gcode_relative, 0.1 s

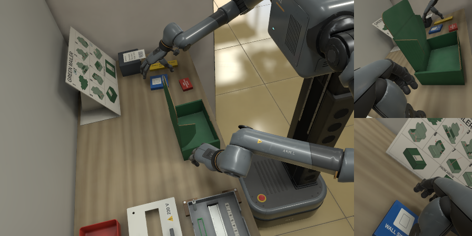R 551 -354 874, 0 0 -100, 100 -5 0, 96, tips 17 -21 117, 30 115 118, 6 116 119, -19 116 116. L 446 231 940, -5 -17 -98, -63 77 -10, 42, tips 17 -18 123, 26 -76 125, 6 -76 125, -15 -76 121. Base. Camera 553 726 1776, -3 -65 -76, -98 19 -12

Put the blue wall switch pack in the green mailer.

T1 G91 G1 X0.5 Y-0.9 Z-1.5 A0.1 B0.1 C-0.4 S96.0
T2 G91 G1 X-3.0 Y3.3 Z-1.4 A2.6 B-1.4 C-2.4 S42.1
